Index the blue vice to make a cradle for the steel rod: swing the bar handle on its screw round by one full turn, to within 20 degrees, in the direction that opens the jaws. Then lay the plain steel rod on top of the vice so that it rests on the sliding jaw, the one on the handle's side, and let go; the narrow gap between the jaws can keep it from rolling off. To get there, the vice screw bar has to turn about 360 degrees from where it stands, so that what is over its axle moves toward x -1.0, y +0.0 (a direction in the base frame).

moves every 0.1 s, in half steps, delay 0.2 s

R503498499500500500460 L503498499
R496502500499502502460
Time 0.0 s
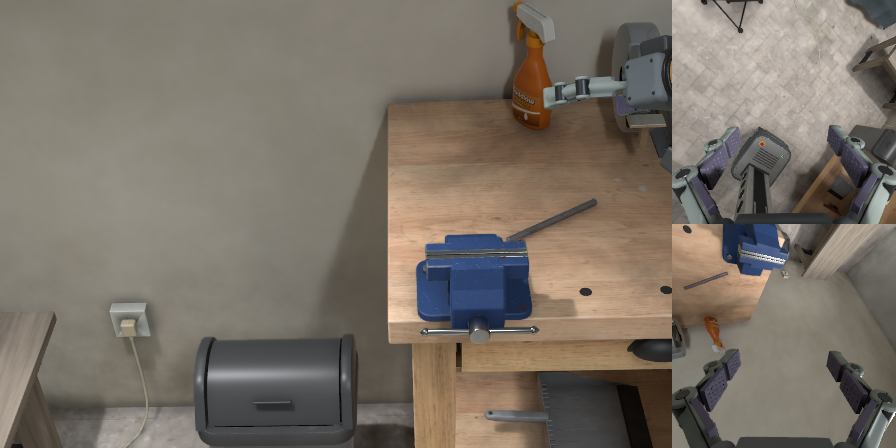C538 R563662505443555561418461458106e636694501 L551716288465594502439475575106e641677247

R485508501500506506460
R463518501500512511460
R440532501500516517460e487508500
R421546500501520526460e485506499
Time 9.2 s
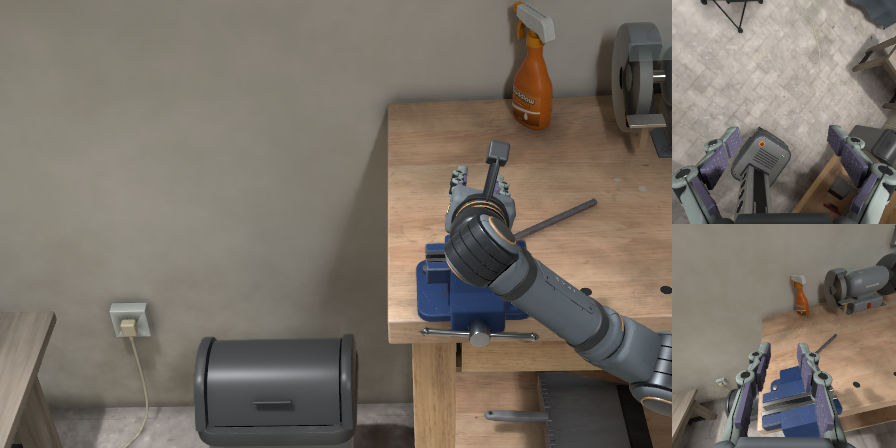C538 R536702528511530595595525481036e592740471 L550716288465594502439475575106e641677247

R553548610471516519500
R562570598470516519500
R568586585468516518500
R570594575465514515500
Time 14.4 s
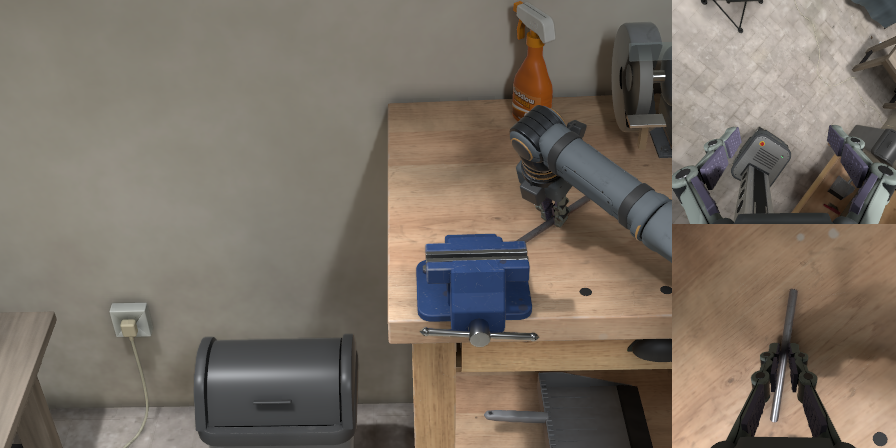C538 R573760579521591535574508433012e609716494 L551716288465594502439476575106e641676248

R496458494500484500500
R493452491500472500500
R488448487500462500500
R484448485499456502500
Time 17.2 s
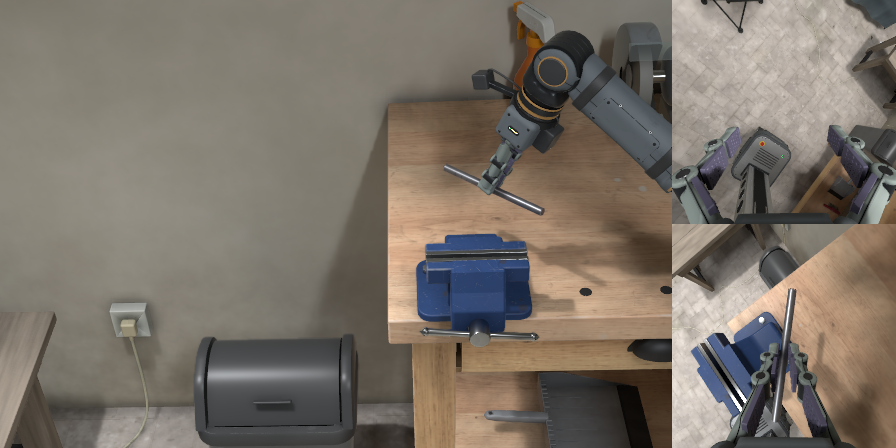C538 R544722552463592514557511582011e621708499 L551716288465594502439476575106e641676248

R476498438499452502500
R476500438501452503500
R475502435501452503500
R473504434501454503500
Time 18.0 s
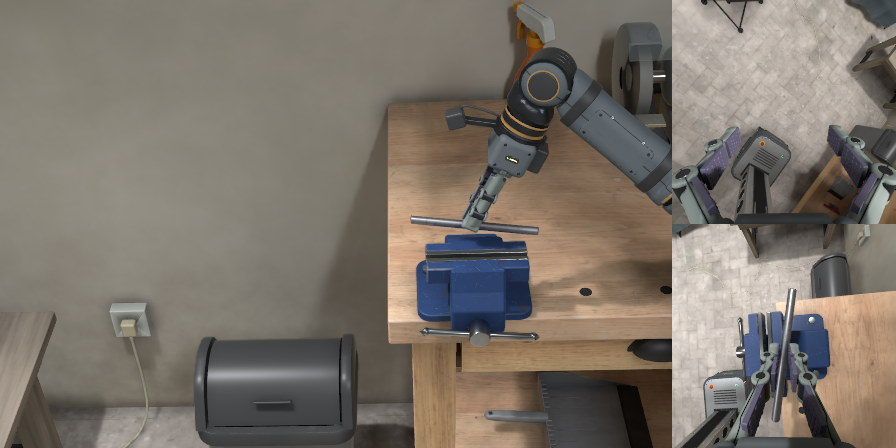C538 R535723532460591494509511599011e617712497 L551716288465594502439476575106e641676248

R496512483
hold
R503498497
hold
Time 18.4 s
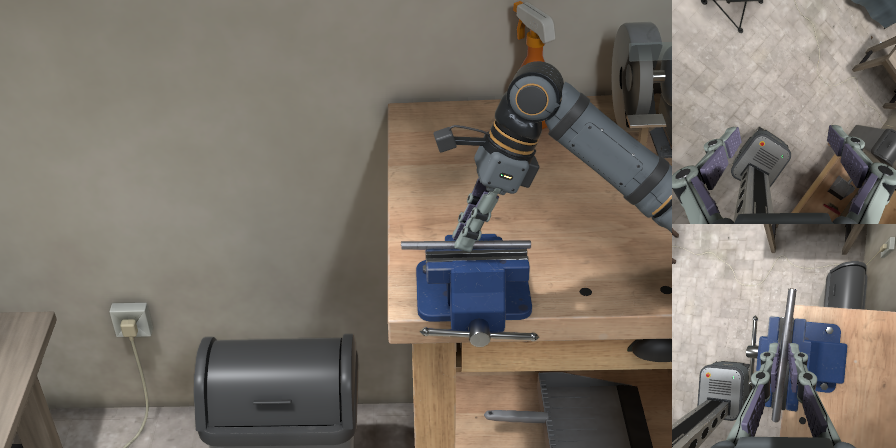C538 R532726526461591488495511599011e615714496 L551716288465594502439476575106e641676248

hold
R503498497
R503502497502498501500
R503506497502496501500
R503510497
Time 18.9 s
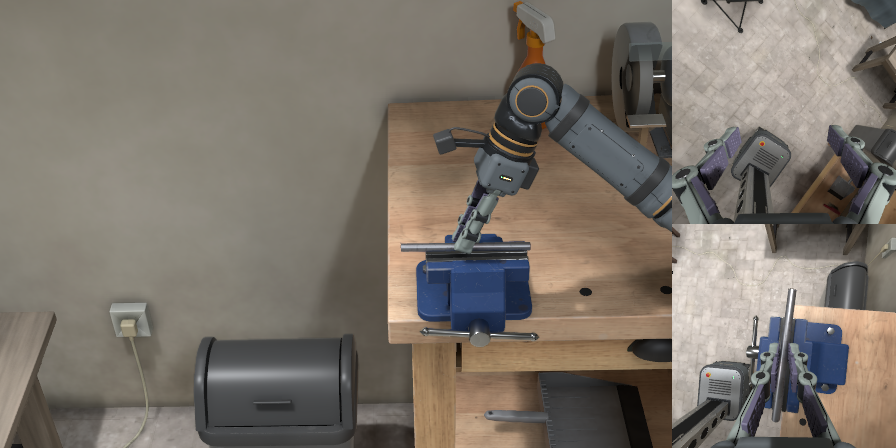C538 R532726526461591488495511599011e615714496 L551716288465594502439476575106e641676248

R503510497
R503510497500498500500
R503510497
R503508497
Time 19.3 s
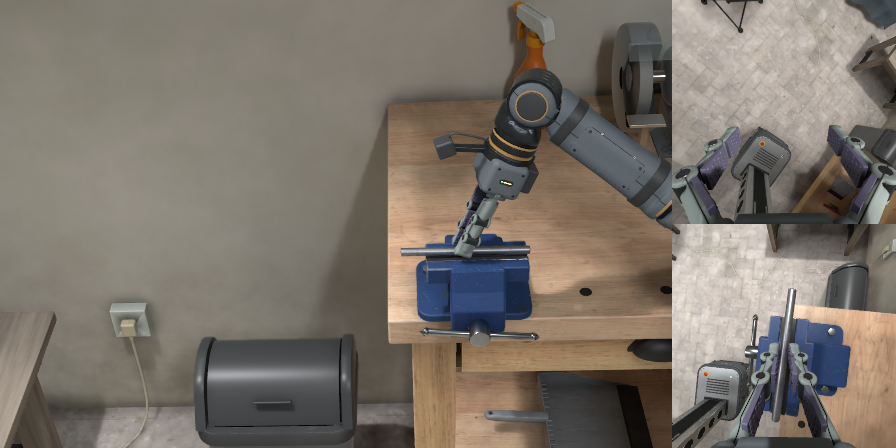C538 R532729526461591488493510599011e617714497 L551716288465594502439476575106e641676248

R503496497
hold
hold
hold
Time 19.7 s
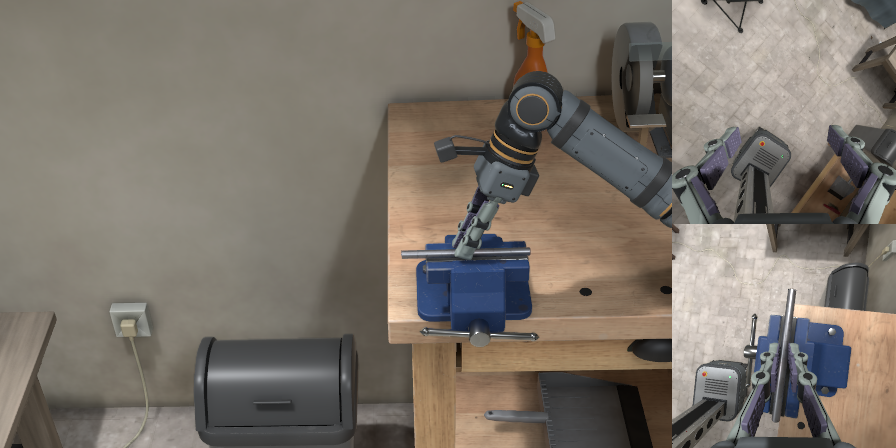C538 R532729526461591488493510599011e618714497 L551716288465594502439475575106e641676248

hold
hold
R503498499500500500515
hold
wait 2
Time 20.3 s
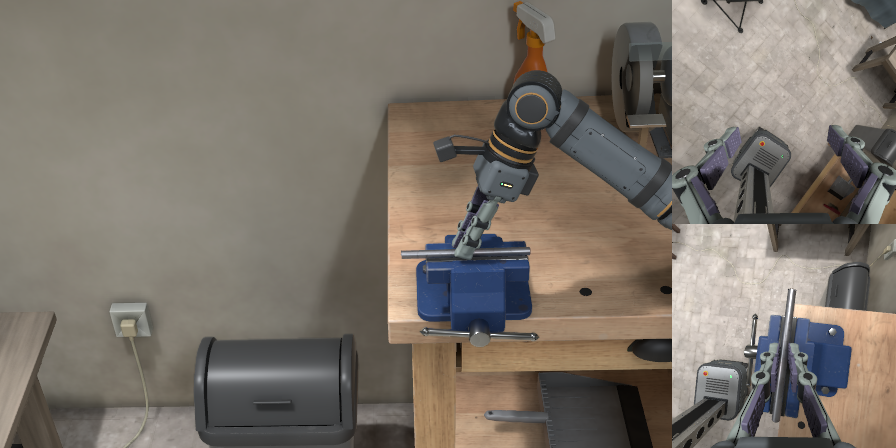C538 R532729526461591488493510599011e617714497 L551716288465594502439476575106e641676248

hold
R503500499
R503498499500500500540
R504492500500500500540
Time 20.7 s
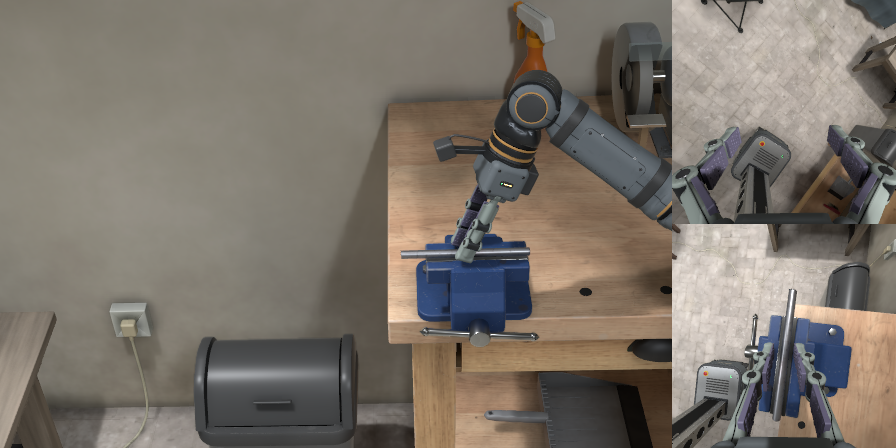C538 R532729526461591488493510599026e617714497 L551716288465594502439476575106e641676248

R507480503500500500540
R513462505500500500532
R519444505
R528434506
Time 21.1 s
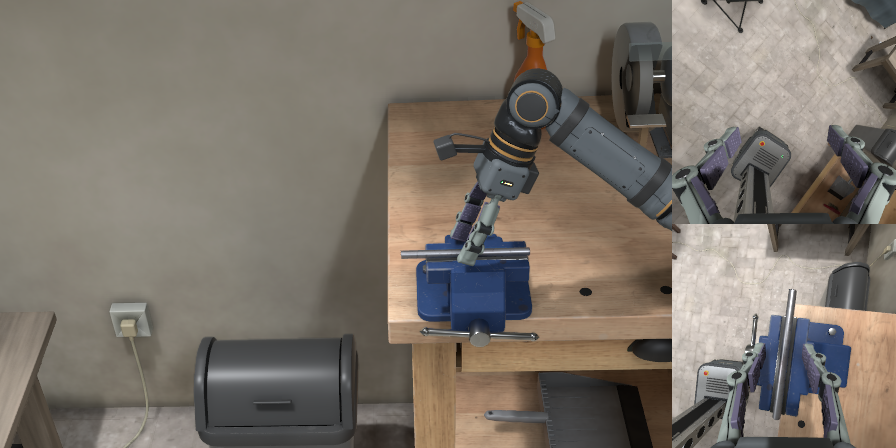C538 R532728526461591488493510599056e616714497 L551716288465594502439476575106e641676248

R532436506
R528452504
R521468501
R513484500
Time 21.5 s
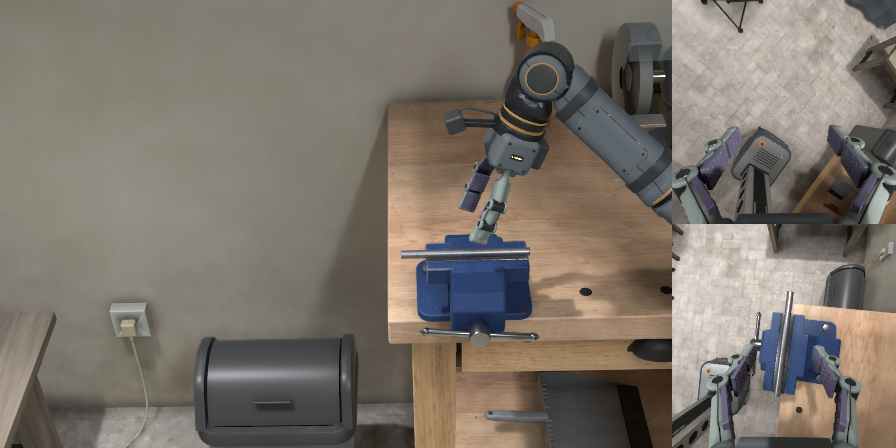C538 R536718527461591488493510599075e614711496 L551716288465594502439476575106e641676248

hold
hold
hold
hold
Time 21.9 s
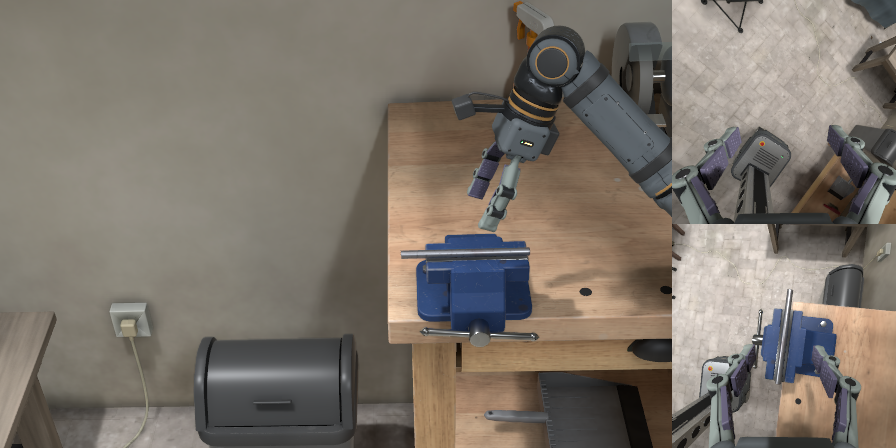C538 R538714528461591488493510599075e614710497 L551716288465594502439476575106e641676248

hold
hold
hold
hold
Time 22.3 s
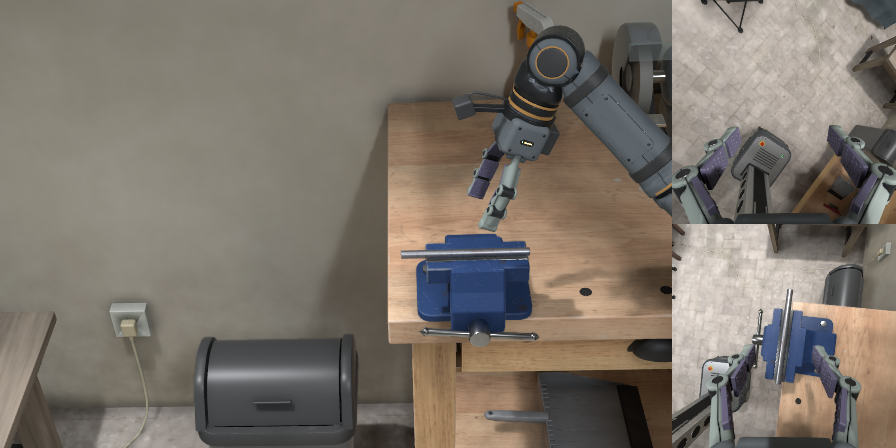C538 R538714528461591488493510599075e614710497 L551716288465594502439476575106e641676248

hold
hold
hold
hold
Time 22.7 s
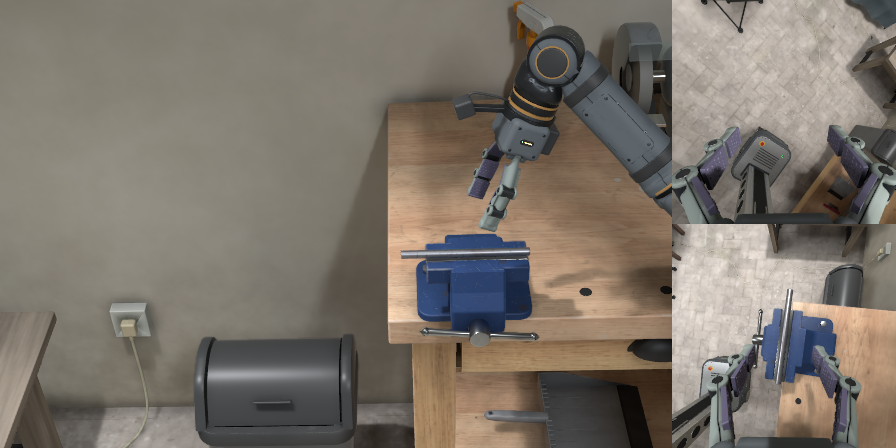C538 R538714528461591488493510599075e614710497 L551716288465594502439476575106e641676248

done
